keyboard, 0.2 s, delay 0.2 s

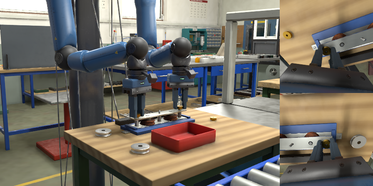R -10 249 1026, 0 100 0, -70 0 -71, 24. L 155 248 1152, 0 100 0, -99 0 -13, 25. Base. Camera 1191, 0 17 99, 100 0 0

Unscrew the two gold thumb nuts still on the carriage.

R> z15 L> z15
